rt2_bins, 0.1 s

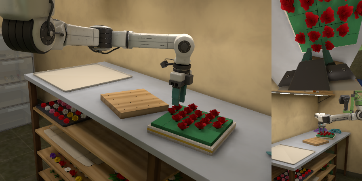R 854 -136 86, 0 0 -100, -98 -19 0, 38. Base. Camera 9 -755 484, 66 67 -33, 73 -69 4

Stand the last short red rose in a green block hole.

0 128 127 144 128 128 128 64 128 128 128
